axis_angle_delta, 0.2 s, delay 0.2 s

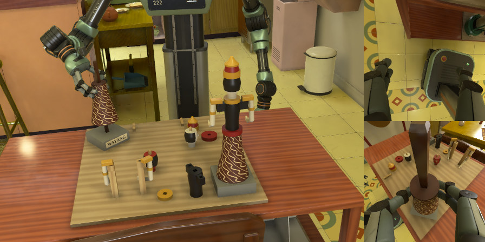R 540 -232 1031, 35 67 -65, 89 -46 0, 44, tips 0 -31 145, 12 30 147, -12 32 146. L 107 339 578, 29 -13 -95, 16 -97 19, 126, tips 0 75 145, 12 -74 147, -12 -74 147. Base. Camera 1803 202 1571, -88 -11 -46, -9 99 -6

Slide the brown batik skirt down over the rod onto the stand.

right position: -0.1 0.0 -4.5; rotation: -0.80 -0.54 -0.24 0.1; gripper: 3.0; thumb: 0.0 3.3 -1.4; index: 0.0 -2.7 -0.9; middle: 0.0 -2.7 -0.8
left position: 0.0 0.0 0.0
base: 0.0 0.0 0.0
